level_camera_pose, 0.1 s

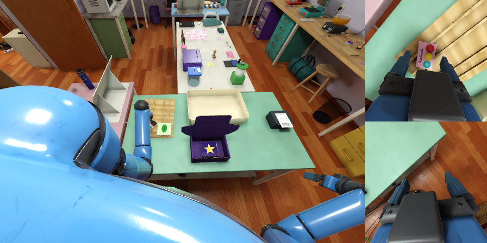R 620 663 119, 20 91 37, 88 0 -47, 94. L -256 773 514, -18 96 20, 76 0 65, 79. Base. Head 28 56. Camera 838, 0 83 56, 100 0 0
R655666280520591537588500453094 L436693379482596520576500565079 B500500500 E500500

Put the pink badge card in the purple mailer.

L436693379482596521575500566079 E499500
